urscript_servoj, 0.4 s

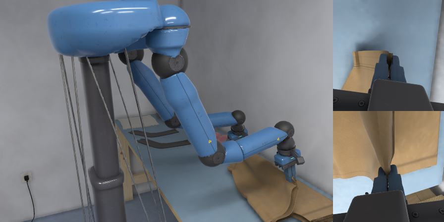R joints 2 17 85 0 -88 -90, 593 -229 164, 23 -1 -97, 97 -3 23, 6. L joints -14 23 69 -27 -81 101, 625 181 147, 29 38 -88, 96 -14 26, 8. Torso joints 844. Base. Camera -273 -1050 788, 36 89 -28, 92 -38 -5
servoj([0.0266, 0.2991, 1.4783, 0.0002, -1.5419, -1.5702]) # right
rq_move(237) # right
servoj([-0.2463, 0.4039, 1.2020, -0.4661, -1.4128, 1.7606]) # left
rq_move(233) # left
set_torso([0.844])
set_base([0.000, 0.000, 0.0000])

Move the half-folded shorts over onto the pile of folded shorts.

servoj([0.0260, 0.3989, 1.2475, -0.0005, -1.4166, -1.5691]) # right
rq_move(241) # right
servoj([-0.2306, 0.5175, 0.9317, -0.4720, -1.2507, 1.8201]) # left
rq_move(242) # left
set_base([0.000, 0.000, 0.0002])
